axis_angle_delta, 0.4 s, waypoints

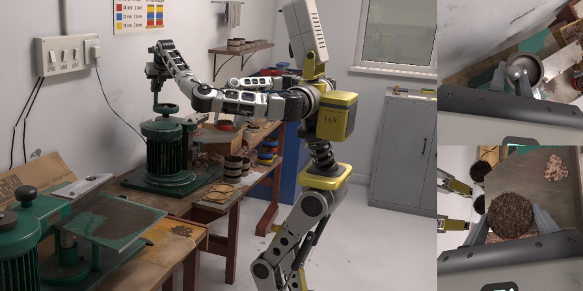R 450 -82 977, -18 62 -77, 96 27 -1, 75. L 635 196 1155, 43 -32 -84, -60 -80 0, 17. Base. Camera -473 1751 1518, 44 -85 -30, -88 -47 5

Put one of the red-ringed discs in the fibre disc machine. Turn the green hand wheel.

right position: 0.6 0.7 -0.1; rotation: 0.13 -0.88 -0.46 0.6; gripper: 6.9
left position: -5.5 -2.0 0.0; rotation: 0.17 0.51 -0.84 1.0; gripper: 0.9
base: 0.0 0.0 0.1
